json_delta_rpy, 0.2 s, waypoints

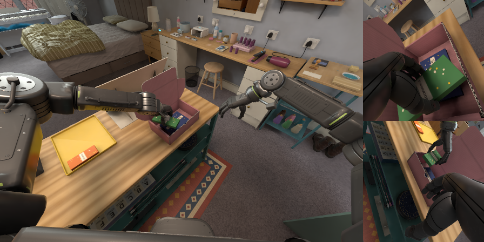R 537 -205 971, 0 0 -100, 11 99 0, 64, tips 13 1 104, 18 78 105, 4 78 105, -10 79 102, -23 79 90. L 558 88 909, -1 1 -100, -93 38 2, 49, tips 13 -9 104, 17 -70 106, 3 -70 105, -11 -70 102, -23 -65 92. Base. Camera 129 -9 1401, 65 4 -76, 5 -100 -1

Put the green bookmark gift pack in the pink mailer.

{"right": {"position": {"x": -0.3, "y": -0.1, "z": 0.0}, "rotation": {"roll": 0.1, "pitch": 0.0, "yaw": 0.0}, "thumb": {"thumb_x": 0.1, "thumb_y": -0.3, "thumb_z": 0.0}, "index": {"index_x": 0.0, "index_y": 0.1, "index_z": 0.0}, "middle": {"middle_x": 0.0, "middle_y": 0.2, "middle_z": 0.0}, "ring": {"ring_x": 0.0, "ring_y": -0.2, "ring_z": 0.0}, "little": {"little_x": -0.1, "little_y": 0.0, "little_z": 0.0}}, "left": {"position": {"x": 58.2, "y": -43.6, "z": 0.4}, "rotation": {"roll": -0.4, "pitch": -0.5, "yaw": -11.5}, "grip": 0.42, "thumb": {"thumb_x": 1.0, "thumb_y": -27.0, "thumb_z": -5.0}, "index": {"index_x": 0.0, "index_y": 16.0, "index_z": -2.0}, "middle": {"middle_x": 1.0, "middle_y": 7.0, "middle_z": -1.0}, "ring": {"ring_x": 0.2, "ring_y": 4.9, "ring_z": -0.2}, "little": {"little_x": 0.1, "little_y": 0.1, "little_z": 0.0}}, "base": {"forward": -0.1, "left": -0.1, "turn_left": 0.0}}
